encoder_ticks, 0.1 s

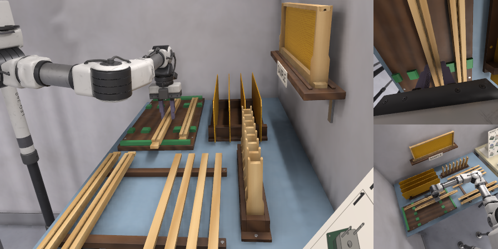R joints 21 85 -91 108 84 -91 -2, 640 263 67, 0 0 -100, 100 -1 0, 26. Torso joints 644. Base. Camera 872 -815 458, -14 92 -36, 99 12 -7
2284,3010,1012,3277,3008,1013,2021,26,644,0,0,2048

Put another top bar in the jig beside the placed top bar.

2185,3007,1021,3190,3004,1015,2032,1,645,0,0,2048
